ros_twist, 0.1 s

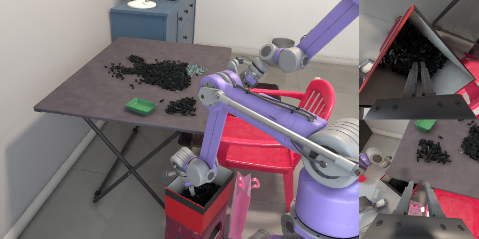R 507 -46 737, 34 49 -80, 81 -58 -1, 30. L 439 148 388, 13 -32 -94, 90 -36 25, 9. Camera -298 734 1328, 70 -48 -53, -55 -83 3

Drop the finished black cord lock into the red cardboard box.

right_twist: {linear: {x: 0.000, y: 0.000, z: 0.000}, angular: {x: 0.00, y: 0.00, z: 0.00}}
right_gripper: {position: 0.030}
left_twist: {linear: {x: 0.000, y: -0.001, z: 0.003}, angular: {x: 0.00, y: 0.00, z: -0.05}}
left_gripper: {position: 0.000}
